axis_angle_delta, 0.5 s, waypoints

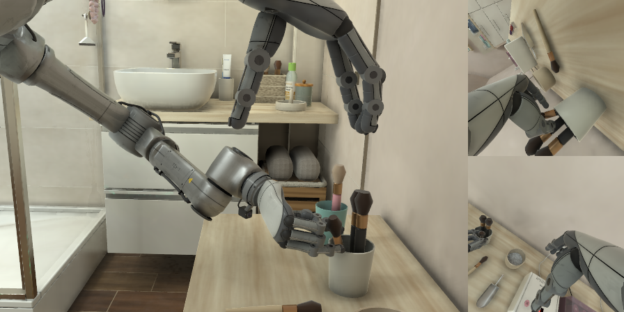R 640 -180 348, 0 0 -100, 100 0 0, 104, tips 9 -10 133, 25 112 135, 7 113 135, -11 113 131. L 745 77 104, 97 -11 -21, 16 96 24, 17, tips 15 -27 134, 17 -73 136, 7 -46 76, -11 -44 70. Camera 582 -620 412, -1 97 -23, 100 2 2

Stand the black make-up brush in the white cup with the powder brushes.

right position: 0.0 0.1 0.0
left position: -2.4 0.2 0.8; gripper: 1.5; thumb: 0.0 -0.1 0.0; index: 0.0 0.0 0.0; middle: 0.0 -0.1 0.4; ring: 0.0 0.1 0.1
